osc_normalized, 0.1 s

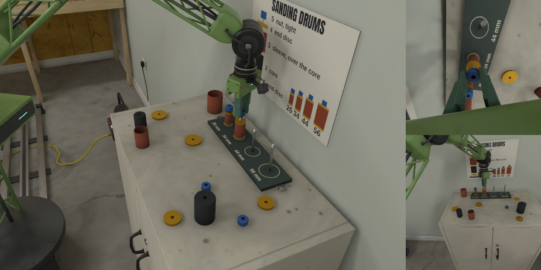R 1020 77 95, 0 0 -100, -53 -85 0, 25. Base. Camera 1049 -810 656, -13 80 -59, 98 17 1

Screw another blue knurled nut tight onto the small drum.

[0.000, 0.000, -0.015, 0.000, 0.000, 0.000, 0.71, 0.000, 0.000, 0.000]
